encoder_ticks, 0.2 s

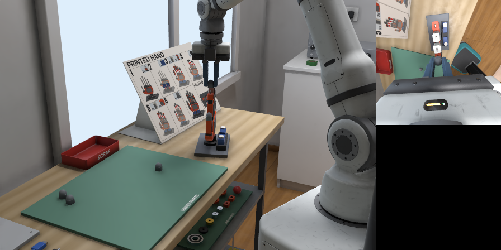R joints 8 26 91 0 63 -140, 608 -76 233, 0 0 -100, -74 -67 0, 18. Torso joints 475. Base. Camera -359 812 600, 72 -59 -36, -64 -77 0
2138,2339,3086,2047,2768,452,18,475,0,0,2048

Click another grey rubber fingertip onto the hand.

2138,2339,3088,2047,2767,453,0,475,0,0,2048
